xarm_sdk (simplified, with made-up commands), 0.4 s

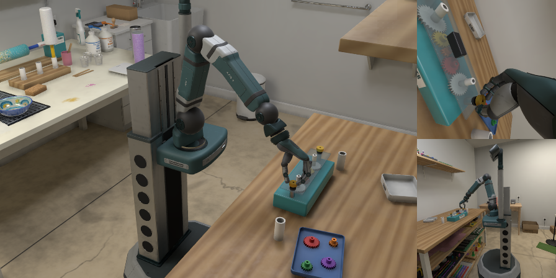R 539 -138 120, 9 -38 -92, 98 21 1, 22, tips 15 27 124, 24 65 125, 6 62 124. Base. Camera 861 -1313 925, -42 77 -48, 88 48 0
arm.set_servo_cartesian([538.6, -138.3, 120.4, 179.6, 23.1, 101.8])
arm.set_gripper_position(193)
arm.move_thumb(14.5, 27.1, 124.4)
arm.move_index(23.9, 65.3, 125.2)
arm.move_middle(5.7, 62.4, 123.9)
base.move(0.0, 0.0, 0.0)

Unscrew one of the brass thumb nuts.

arm.set_servo_cartesian([538.1, -140.8, 118.1, 179.7, 0.7, 72.9])
arm.set_gripper_position(278)
arm.move_thumb(15.5, 23.1, 124.3)
arm.move_index(23.8, 70.4, 125.1)
arm.move_middle(5.7, 68.4, 123.9)
